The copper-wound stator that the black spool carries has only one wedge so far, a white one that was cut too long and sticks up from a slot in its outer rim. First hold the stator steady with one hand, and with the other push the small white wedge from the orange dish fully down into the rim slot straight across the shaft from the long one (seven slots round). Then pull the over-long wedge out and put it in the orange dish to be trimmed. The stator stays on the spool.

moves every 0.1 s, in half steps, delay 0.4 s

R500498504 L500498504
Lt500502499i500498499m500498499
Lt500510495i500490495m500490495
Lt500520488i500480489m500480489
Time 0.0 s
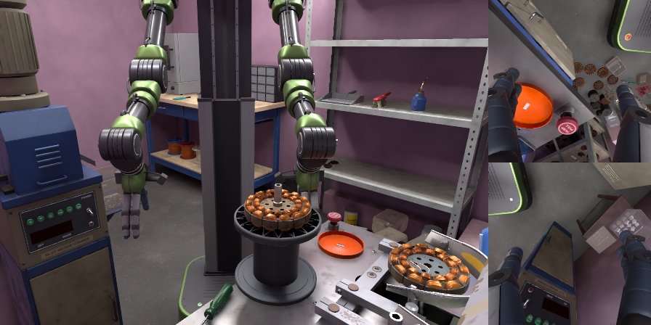C519 R431613448500600500503500400126t500425646i512574647m488574647e429526512 L542613451500600500497500600126t500575645i512426647m488426647e540526515

Lt500524484i500476485m500476485
Lt500519486i500481486m500481486
Li500489491m500489491
Lt500504496
hold
Rt500501500i500499500m500499500 L501496503t500499500i500501500m500501500
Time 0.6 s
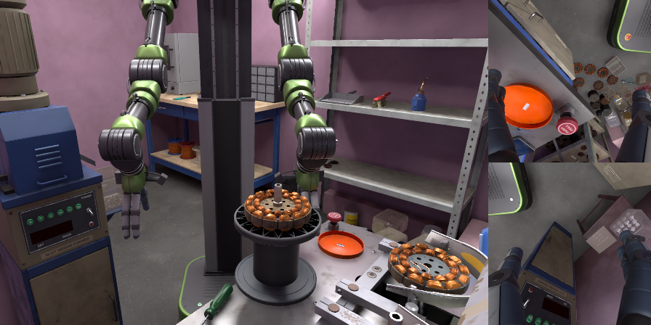C519 R431613448500600500503500400126t500425646i512574647m488574647e429526512 L542613452500600500497500600126t500593635i512409638m488409638e540526515

R502492497496492495500t500509500i500491500m500491500 L512482484492500502500t500495504i500506504m500506504
R505486487489482487500t500512500i500488500m500488500 L529460455481500505500i500505503m500505503
R508480479485472479500t500511500i500489500m500489500 L546438432470500508500t500497502i500502501m500502501
R509474477482468475500t500510499i500490499m500490499 L553422422464502509500t500493505i500505504m500505504
R511470478480464474500t500511500i500489500m500489500 L552416424462508512500t500500499i500502501m500502501
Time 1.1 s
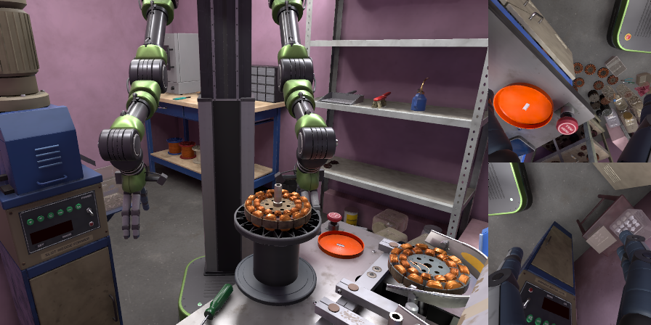C519 R431613448500600500503500400126t500425646i512573647m488573647e429526512 L542613452500600500497500600126t500603627i512399629m488399629e540526515

R510466480479464476500t500511500i500489500m500489500 L546414427463514515500t500496503i500505503m500505503
R510462483478464478500t500512500i500488500m500488500 L536416435465520519500t500501499i500498499m500498499
R510458483480464479500t500511500i500489500m500489500 L528420445467524520500t500501499i500497498m500497498
R511454486480462479500t500511500i500489500m500489500 L517428456471530522500
R510450487479462480500t500511500i500488500m500488500 L505436464473532521500t500501499
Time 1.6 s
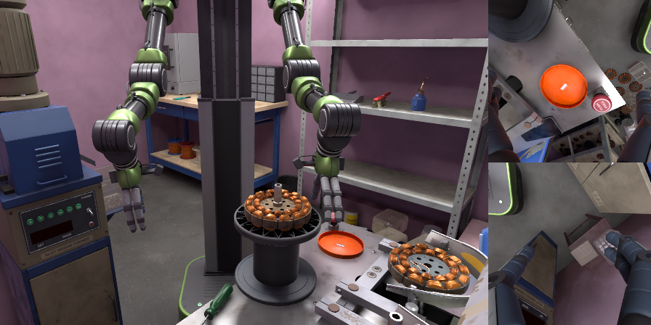C519 R434608443516598491523487403093t500444646i512554647m488554647e428529515 L551599436493597479499521598126t500596632i512406634m488406634e545527516

R512446488477462479500t500512500i500488500m500488500 L497444470476536521500
R511442490476462481500t500503499i500497499m500497499 L491448476476536521500
R509440489476462481500t500514497i500490498m500490498 L486452480479538520500
R509436489477462484500t500504499i500497499m500497499 L483456485479538520500
R510434492476462486500t500513498i500490499m500490499 L479458488480538518500
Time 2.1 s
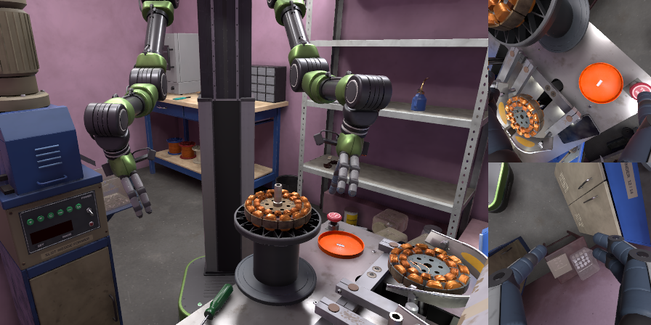C519 R436600439533593484542470414063t500459646i512539647m488539647e426533520 L555585426475589463511541591126t500596631i512404633m488404633e550526516

R510430492473462486500t500499501i500501501m500501501 L478460489478538517500
R508428491472464488500t500497501i500501501m500501501 L477460491478538517500
R509424489472464488500 L478462494478538517500
R509424489471464490500 L477462496478540517500
R507422488470464491500 L476462497477540514500
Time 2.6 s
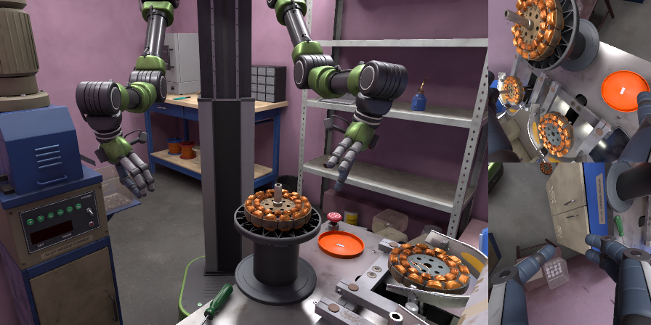C519 R439586436551584480560449438036t500474644i512527645m488527645e425536523 L551575420450577460528558576126t500596631i512404633m488404633e554524514

R507422488469464493500 L475462499477540514500
R506420490468464495500 L475462499476538513500
R506418490467466497500 L477462500476538513500
R506418490467466497500 L477462500474538512500
R506418490466466498500 L478462501473538510500
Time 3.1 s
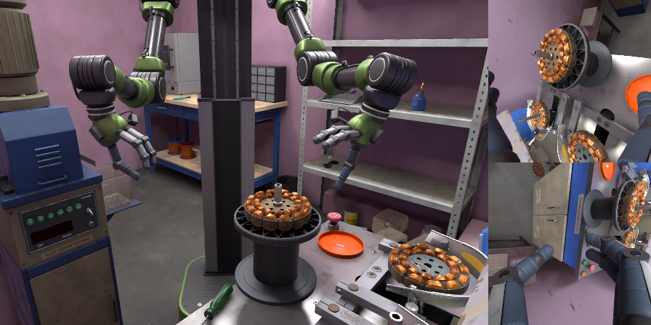C519 R441572434561576479567436464043t500469645i512529646m488529646e424536524 L546567419432565465538572558126t500596631i512404632m488404632e556521512

R504418489465466500500 L478464501473536510500
R502416489464468502500 L478464501472536509500
R502416489466468503500 L480464502472536509500
R503416490465470504500 L481464500470536508500
R503416490465470504500 L483464501469536505500
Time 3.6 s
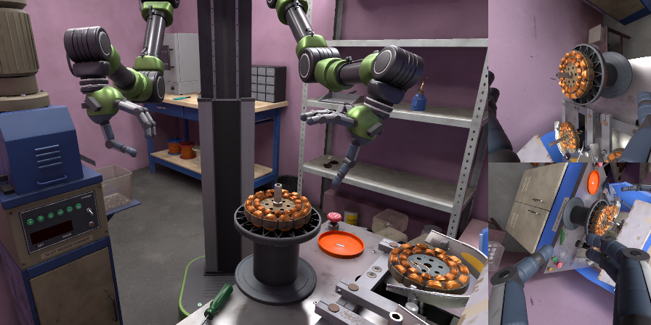C519 R443554431569569478571429501043t500469645i512529646m488529646e423536523 L541559418417551477544585529126t500596631i512404632m488404632e557518511

R502416492464470506500 L484464500467534504500
R502416492463470508500 L484466500467534504500
R501416494462472510500 L485466498466532503500
R501414494462474510500 L487466499467532501500
R501414494462474510500 L488466497465532500500
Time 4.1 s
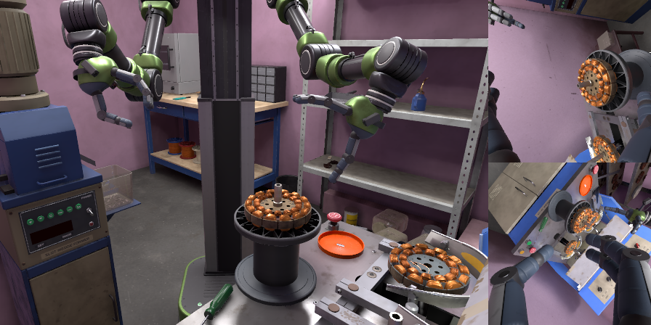C519 R443538428572566477569435531043t500469645i512529646m488529646e422534521 L537552418411544488544590502126t500596631i512404632m488404632e557516509

R503414495461474511500 L489466496463532499500
R502414497461476511500 L490466494463530499500
R502412497460476513500 L491466492463528496500
R499412497460478513500 L492466490463528496500
R501412498461478514500 L492466490461526495500
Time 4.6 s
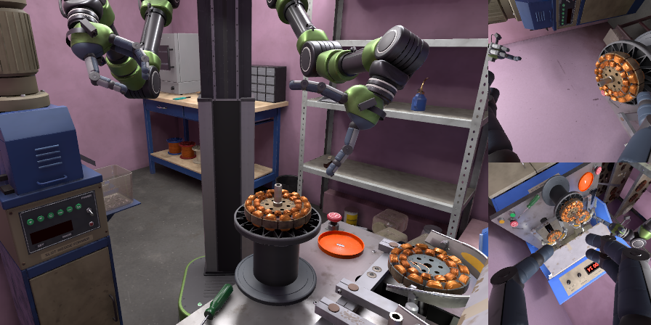C519 R444519426572564474563454563043t500469645i512529646m488529646e421531517 L534545417409541501538586467126t500596631i512404632m488404632e557514507

R501412498460480516500 L493466489462526494500
R500412500460482516500 L493466489460524492500
R500428500467486513500 L492464486460524492500
R501456503 L493462484458522491500
L494462483460522490500
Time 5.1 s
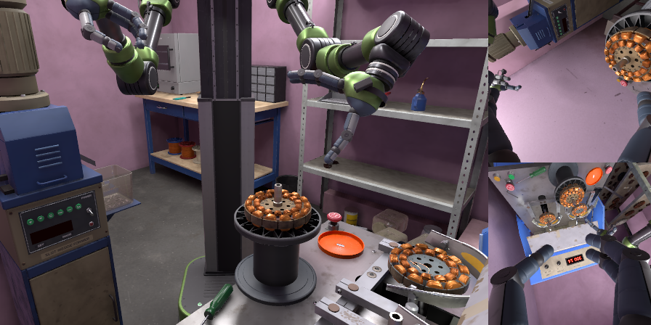C519 R444500424571563468553481582043t500469645i512529646m488529646e420528514 L532538415411545508530572438126t500596631i512404632m488404632e556512505

L494460483458520489500
L493458480458518489500
L493456480459518487500
L494454478459518487500
L496452479457516486500
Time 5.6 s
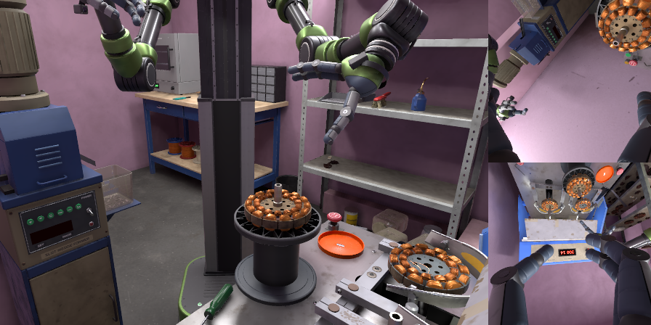C519 R445490424569562463548500588043t500469645i512529646m488529646e420525511 L531531411416553509522549415126t500596631i512404632m488404632e556511504

L496450479457514486500
L496448479457512486500
L496456484465510488500
hold
hold
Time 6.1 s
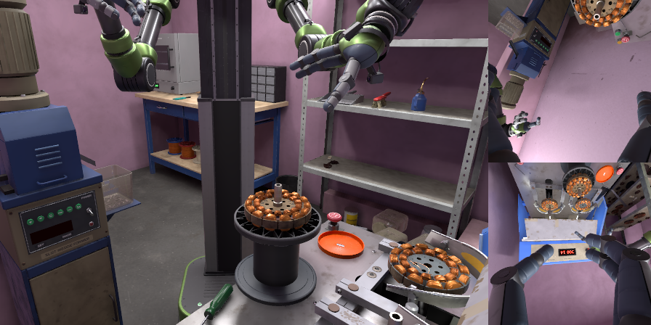C519 R445490424569562463548500588043t500469645i512529646m488529646e420525511 L530523406421562503514522404126t500596631i512404632m488404632e554509503

L499496502
hold
hold
hold
R498498503
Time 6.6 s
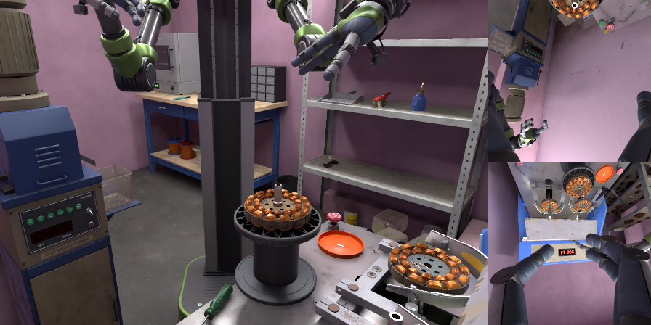C519 R444490424569562463548499588043t500469645i512529646m488529646e420525511 L530516403426567494508500400126t500596631i512404632m488404632e554510503

R499496506 L499498506
L500498507
hold
hold
L500496504
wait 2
L498498503
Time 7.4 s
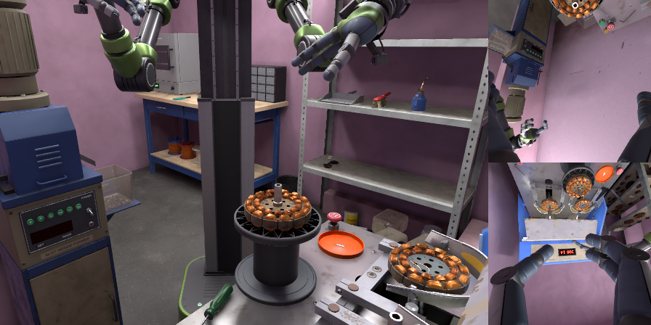C519 R444490424569562463548499588043t500469645i512529646m488529646e420525511 L530516403426567494508500400126t500596631i512404632m488404632e554510504

R498504503 L498504503
R498514503e500514500 L498514503e500508496
R500526504e501528498 L501526503e500522496
R501538503e499540497 L501538503e500536496
R501550503e500550500 L501548503e500544496
R499560502e500556504 L499560502e501550498
R499562502e501558505 L498562503e500552500
R500558504e501556503 L500558504e501550498
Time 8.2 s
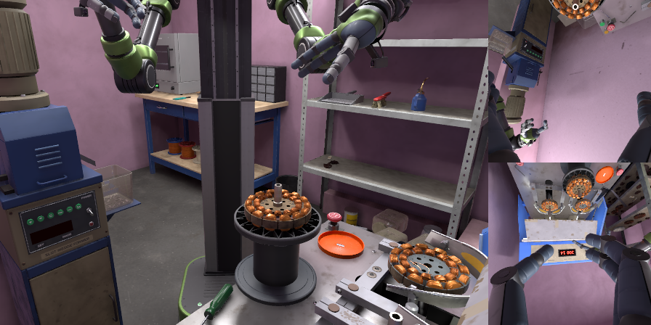C519 R444492424569562463548500588043t500469645i512529646m488529646e420527511 L530518403426567494508500400126t500596631i512404632m488404632e554512504

R500552504e500554500 L500552504e499548497
R500552504e500552500 L501552503e500548496
R501550503e499550497 L501550503e500546496
R499550502e501552498 L499550502e500546496
R499550502e499550497 L499548502e500548496
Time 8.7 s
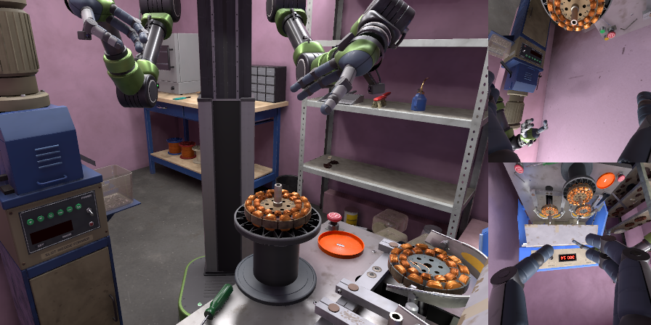C519 R444504424569562463548499588043t500469645i512529646m488529646e420538512 L530530403426567494508500400126t500596631i512404632m488404632e554523504

R499552502e499552497 L498550503e500550496
R501552503e501554498 L500552504e499550497
R501550503e501552498 L500550504e499548497
R501550503e500552500 L501552503e499548497
R500552504e500552500 L501552503e500548496
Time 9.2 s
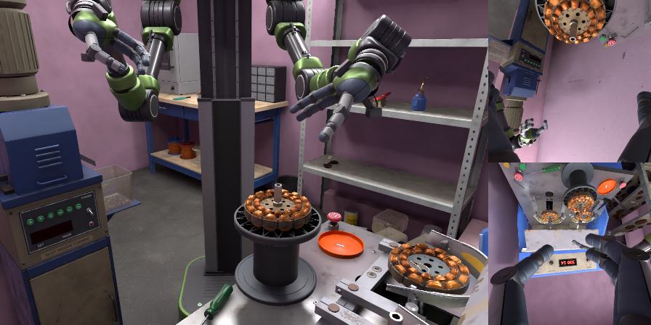C519 R444515424569562463548500588043t500469645i512529646m488529646e420549512 L530541403426567494508500400126t500596631i512404632m488404632e554534504

R498552503e500552500 L501552503e500548496
R499550502e499552497 L498550503e500548496
R499552502e501552498 L498552503e499550497
R501552503e501552498 L498550503e500548496
R501550503e501552498 L501550503e500548496
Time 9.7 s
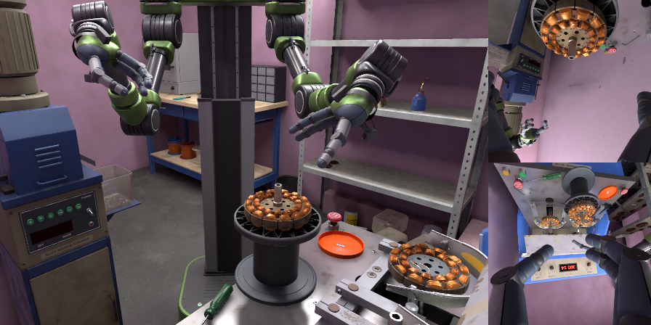C519 R444526424569562463548500588043t500469645i512529646m488529646e420561512 L530553403426567494508500400126t500596631i512404632m488404632e554545504

R501548503e499552497 L501548503e500548496
R499544502e499550495 L501544503e501546494
R498536503e500542493 L499536502e501540494
R498524503e499530495 L499522502e500526496
hold
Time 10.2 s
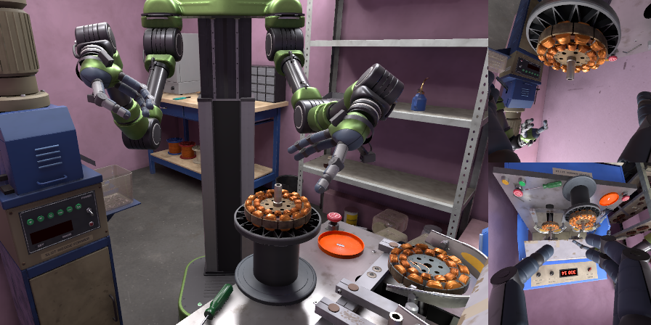C519 R444537424569562463548499588043t500469645i512529646m488529646e420572512 L530564403426567494508500400126t500596631i512404632m488404632e554556504

L500502504
R501500503
R501500503
hold
hold
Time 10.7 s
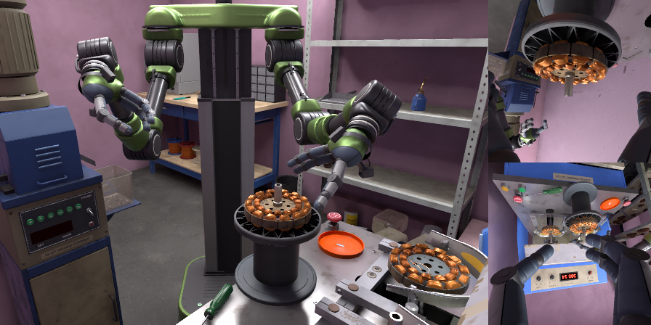C519 R444544424569562463548499588043t500469645i512529646m488529646e420580511 L530571403426567494508500400126t500596631i512404632m488404632e554565503

L483514501t500494505i500506504m500506504
L468528499t500495504i500503502m500503502
L454538498t500494504i500504503m500504503
L453542497t500494504i500502501m500502501
L453542497t500494504i500503502m500503502
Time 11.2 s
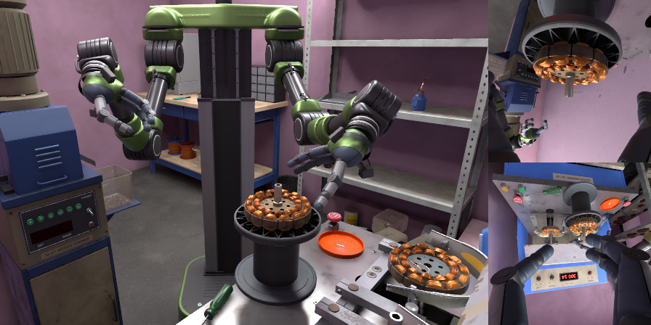C519 R444544424569562463548499588043t500469645i512529646m488529646e420580511 L530571403426567494508500400126t500596631i512404633m488404633e554565503

L454540498
L468528499t500499501i500504503m500504503
Lt500490505i500510505m500510505
Lt500499500i500505503m500505503
Lt500495503i500505503m500505503
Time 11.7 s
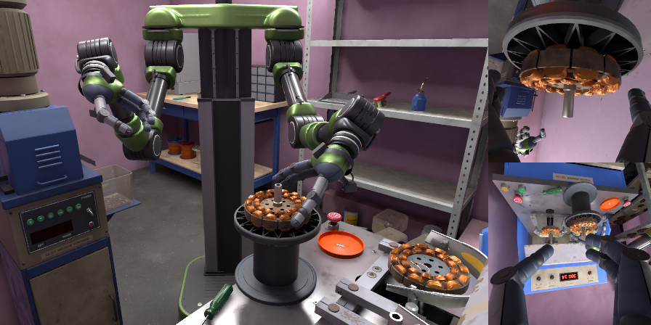C519 R444544424569562463548499588043t500469645i512529646m488529646e420580511 L522578402426567494508500400126t500588638i512409636m488409636e550568505

Lt500504498i500499500m500499500
hold
Lt500497502i500503502m500503502
Lt500496503i500504503m500504503
Li500504503m500504503
Lt500501500i500504503m500504503
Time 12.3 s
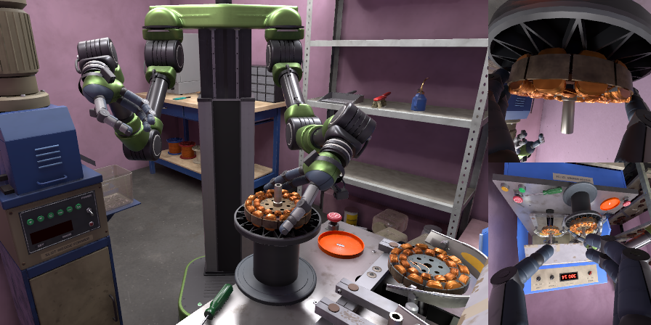C519 R444544424569562463548499588043t500469645i512529646m488529646e420580511 L518582402426567494508500400126t500582641i512417641m488417641e547569505

Lt500501499i500506503m500506503
Li500507503m500506503
Li500502500m500506502
Lm500505502
Lm500504501
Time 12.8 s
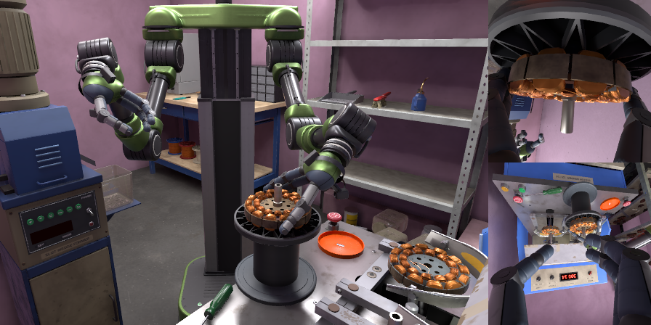C519 R444545424569562463548499588043t500469645i512529646m488529646e420580511 L518582402426567494508500400126t500582642i512419643m488420643e547569505

Li500499500m500506500
Lt500496502i500502501m500504501
Lt500487506i500509504m500511504
Lt500479508i500516506m500518506
Lt500478507i500519506m500520505
Lt500479507i500517506m500523505
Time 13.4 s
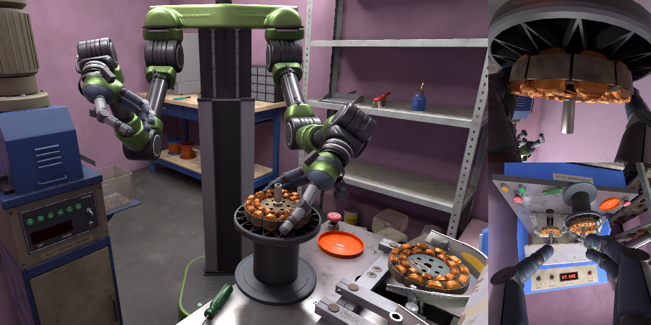C519 R444545424569562463548499588043t500469645i512529646m488529646e420580511 L518582402426567494508500400126t500582641i512420643m488428646e547569505

Lt500476507i500516505m500529503
hold
Li500515505
hold
hold
L498500503
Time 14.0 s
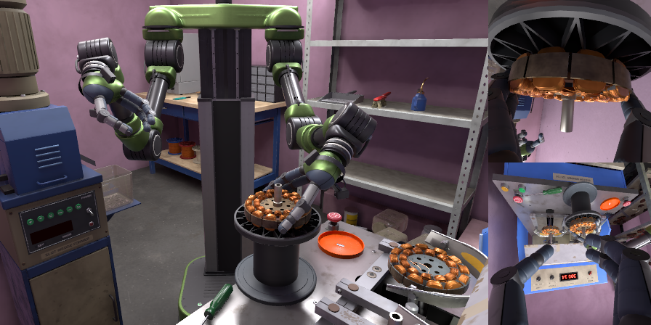C519 R444545424569562463548499588043t500469645i512529646m488529646e420580511 L518582402426567494508500400126t500577644i512426646m488428647e548569505

L498498503499498502500
L497498505499486502500
L499496506499472502500
L499496506500460500500
L499496506500454500500t500477507i500514505m500529504
L499496506500454500500
L499496506499452502500
L497498505497452501500
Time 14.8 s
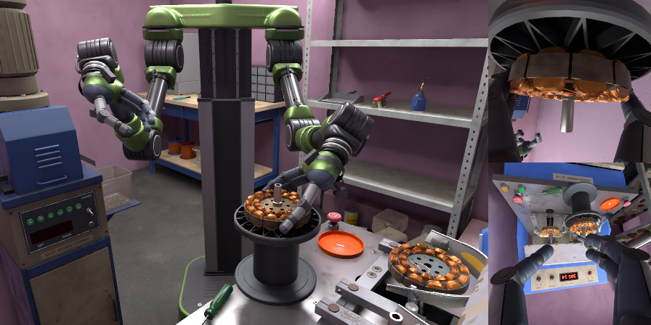C519 R444545424569562463548499588043t500469645i512529646m488529646e420580511 L518582402426567490514500401126t500576644i512427646m488429646e547571507

L497498505497452501500t500478507m500530505
L495498504498454499500
L495498504500454500500
L496498502500452500500m500532505
L498498503498452499500
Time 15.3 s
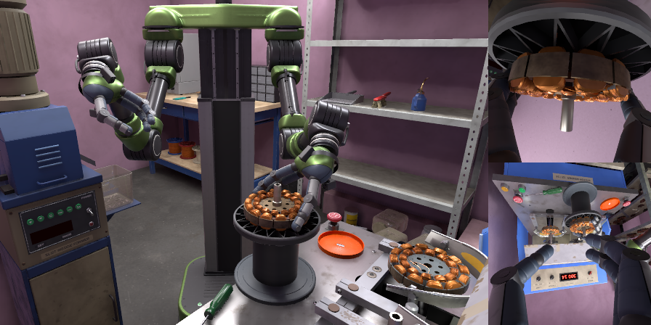C519 R444544424569562463548499588043t500469645i512529646m488529646e420580511 L518582402434567467545501411126t500576644i512425646m488429646e542581515

L497498505498452499500
L497498505500452500500
L497498505500452500500
L496498502500452500500t500479506i500513504m500533504
L496498502498452499500
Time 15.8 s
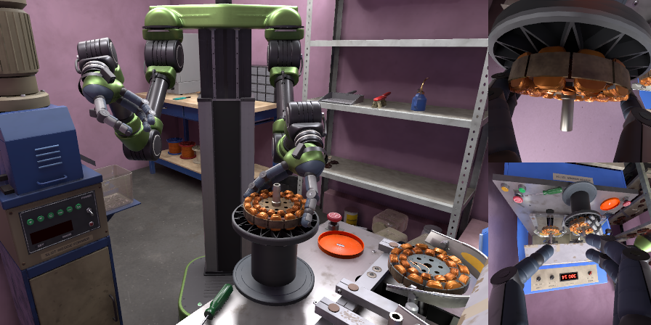C519 R444545424569562463548499588043t500469645i512529646m488529646e420580511 L518582402446567449569501427126t500576644i512426646m488429646e536586520

L498498503498452499500
L496498502500452500500
L496498502500452500500
L496498502500452500500
L498498503500454500500
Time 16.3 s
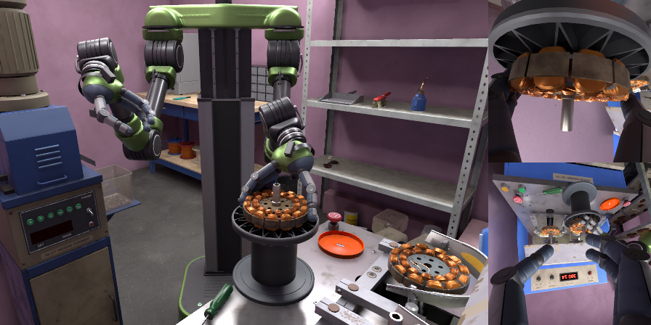C519 R444544424569562463548499588043t500469645i512529646m488529646e420580511 L517581402468567433590500457126t500576644i512426646m488429646e530587522

L498498503500454500500
L498498503500452500500i500512504m500534504
L496498502500452500500
L496498502500452500500
L497498501501452498500
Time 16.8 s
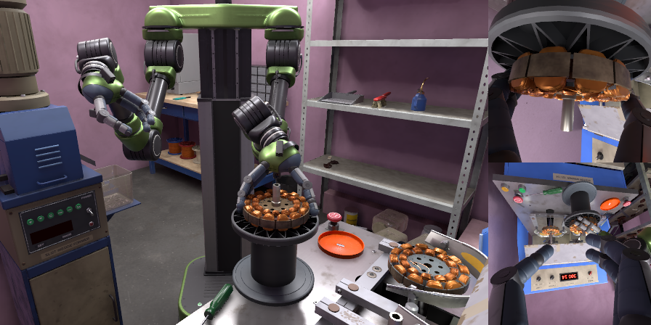C519 R444545424569562463548499588043t500469645i512529646m488529646e420580511 L517582402491567426599500488126t500576644i512427646m488429646e523584520

L497498501501452498500
L497498501500452500500
L499498502498452499500t500480507i500511504m500535505
L499500502500452500500
L499502502500456500500
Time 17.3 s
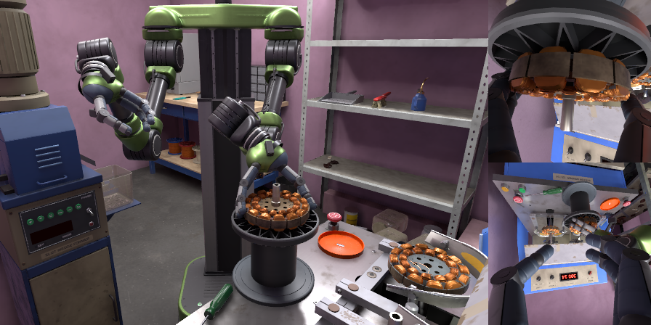C519 R444545424569562463548499588043t500469645i512529646m488529646e420580511 L517581402515567427598500521126t500576644i512426646m488429646e516577515

L501502503500468500500
hold
Lt500480506i500510503m500535504
hold
hold
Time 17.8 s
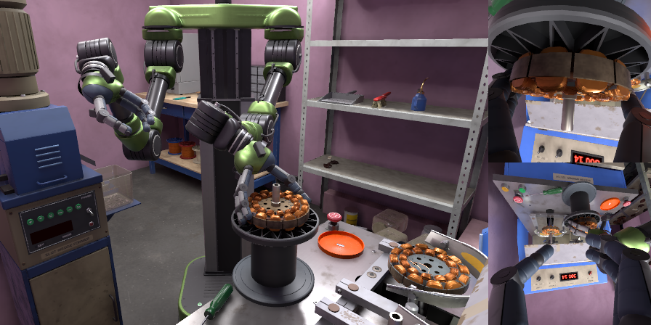C519 R444545424569562463548499588043t500469645i512529646m488529646e420580511 L517581402538567436586500552126t500577644i512427646m488430646e510565507

hold
Lt500490504i500505502m500518504
Lt500501500i500500501m500500501
Lt500502500i500499500m500499500
Lt500502499i500498499m500498500
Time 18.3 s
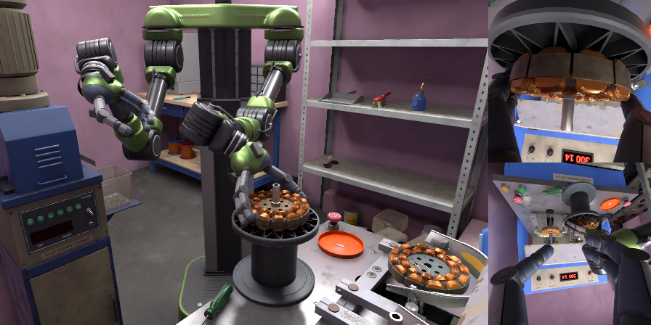C519 R444545424569562463548499588043t500469645i512529646m488529646e420580511 L517581402543567439581500558126t500577644i512427646m488430646e509562505

Lt500502499i500497499m500497500
Lt500506496i500493496m500491496
Lt500514490i500484490m500484491
Lt500515489i500479484m500482488
Lt500510493i500477483m500487491
Lt500504497i500490492
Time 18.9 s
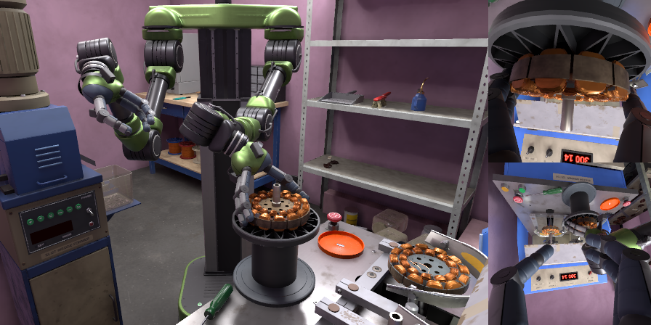C519 R444545424569562463548499588043t500469645i512529646m488529646e420580511 L517582402543567439581500558126t500580643i512423645m488425646e509562505

Li500498499
hold
Li500499500
hold
L502498504500502500500
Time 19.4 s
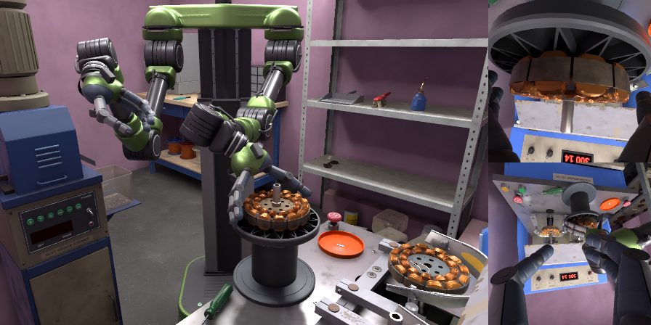C519 R444545424569562463548499588043t500469645i512529646m488529646e420580511 L517582402543567439581500558126t500596632i512407634m488407634e509562505

L500494507500506500500t500499500
L497488512500512500500
L495480520500522500500
L492474528500530500500
L494468538500538500500
L496464542500540500500
L498462546500538500500
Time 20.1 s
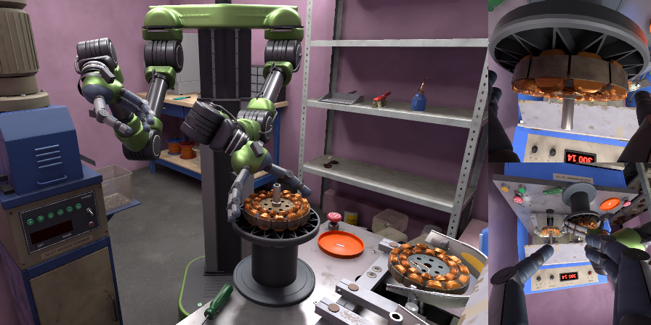C519 R444545424569562463548499588043t500469645i512529646m488529646e420580511 L516581403540567438584500554126t500594633i512406634m488406634e509564506

L502468539498530499500
L502480524498518499500t500502499
L502490513
hold
hold
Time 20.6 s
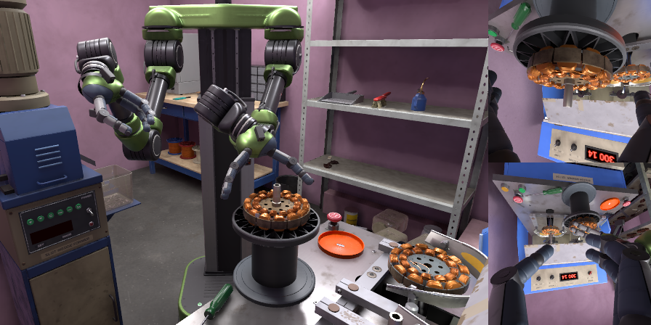C519 R444545424569562463548499588043t500469645i512529646m488529646e420580511 L514574410523567429595500531126t500593633i512406634m488406634e512576515

L501498503500500500500
hold
Lt500497502i500503502m500503502
Lt500491507i500509506m500509506
Lt500484511i500516510m500516510
Lt500483511i500517511m500517511
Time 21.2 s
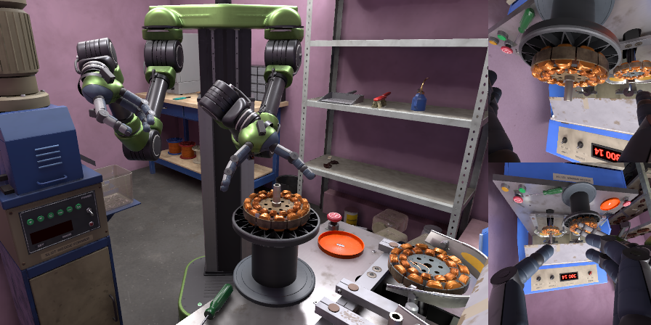C519 R444545424569562463548499588043t500469645i512529646m488529646e420580511 L514573412519567428597500525126t500595632i512406634m488406634e513579518

hold
Li500507504
hold
hold
L523494509492492509500t500495500i500505500m500505500
L542492516484482519500t500487500i500513500m500513500
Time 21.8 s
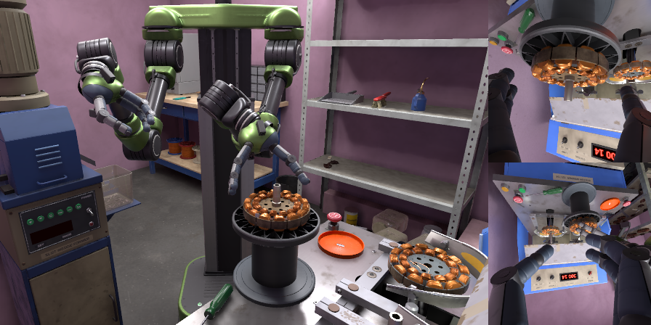C519 R444545424569562463548499588043t500469645i512529646m488529646e420580511 L514573412519567428597500525126t500579643i512421644m488421644e513579518

L558490521477476526500t500488500i500512500m500512500
L561488523474474528500t500488500i500511500m500511500
L561488523473474530500t500488500i500511500m500511500
L559488522473474530500t500488500i500512500m500512500
L557488522474474531500t500488500i500511500m500512500
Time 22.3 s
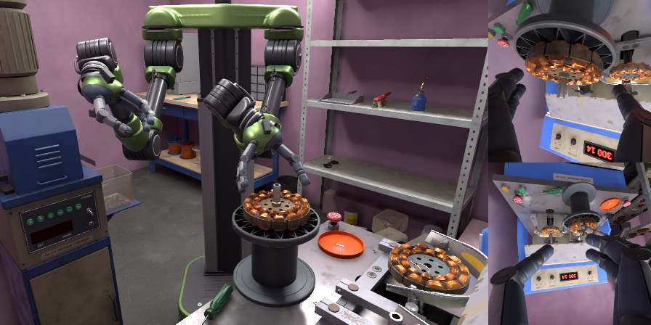C519 R444545424569562463548499588043t500469645i512529646m488529646e420580511 L518572413519564426595507531115t500567646i512434647m488434647e515580518

L555488521475472530500t500488497i500511498m500512498
L553488520475474530500t500488492i500512493m500512493
L551488519475474530500t500487486i500512488m500512487
L550490518474474531500t500488487i500512486m500512486
L548488517474474531500t500489491i500511490m500511490
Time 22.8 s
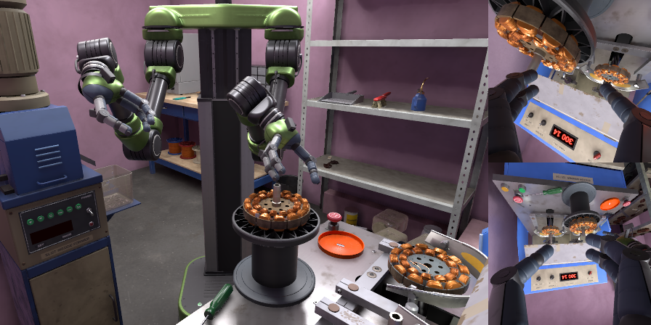C519 R444545424569562463548499588043t500469645i512529646m488529646e420580511 L530569417521553418583534543081t500549645i512451647m488451647e521585522

L546490516474474531500t500489496i500511495m500511496
L545492515477474531500t500491499i500510499m500510499
L543492514477474531500t500488500i500512500m500512500
L542494511476474532500t500498499i500502499m500502499
L540496510478474533500t500491495i500506497m500506497
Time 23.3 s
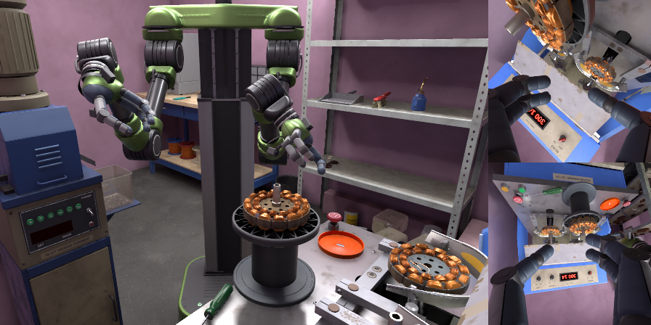C519 R444545424569562463548499588043t500469645i512529646m488529646e420580511 L541567420526543414564559549042t500530630i512470631m488471631e526588524

L539498509478474533500t500498500i500502500m500502500
L537498508479474534500t500493497i500506498m500506498
L535500507479474534500t500500502i500501501m500501501
L535500504480474533500t500497499i500502499m500502499
L531502502482474534500t500493497i500506498m500506498
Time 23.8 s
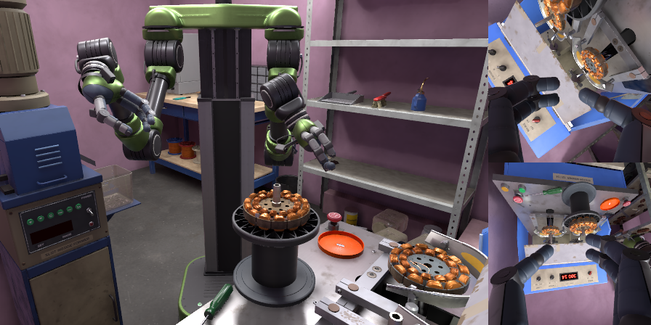C519 R444545424569562463548499588043t500469645i512529646m488529646e420580511 L550566422534535413538579547019t500518627i512481629m488482629e531590526

L531506502482474534500t500500501i500500501m500500501
L528508500483474536500t500497500i500503500m500503500
L528510500486472536500t500505503i500498502m500498502
L526512499486472536500
L523514500487472537500
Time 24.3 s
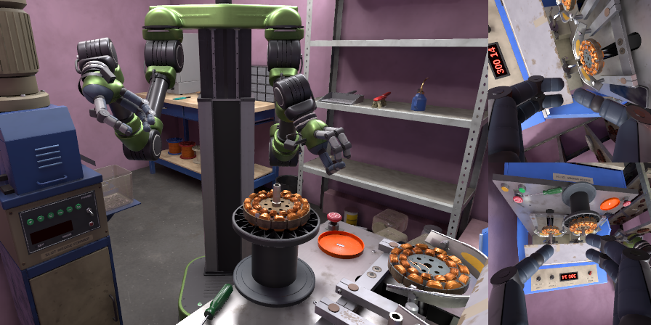C519 R444545424569562463548499588043t500469645i512529646m488529646e420580511 L556566423542532415512591540011t500513627i512485629m488486629e535591527

L522516499487472537500
L520518498489474538500
L516520496490474536500
L515520498492472537500
L513522498492472537500
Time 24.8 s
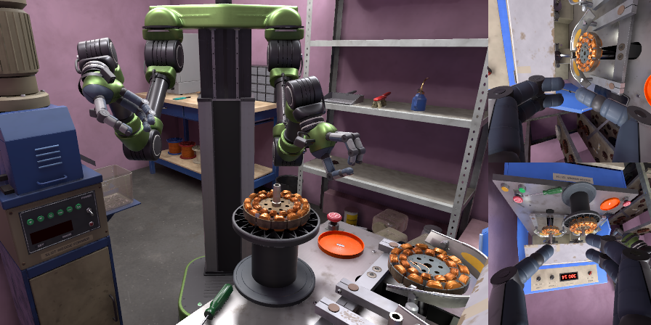C519 R444545424569562463548499588043t500469645i512529646m488529646e420580511 L562569423550535421481594529013t500516629i512485630m488486630e538591526

L513524498494472538500
L511526497495472536500
L508526498496470537500
L505528499499470537500
L503528499499470537500
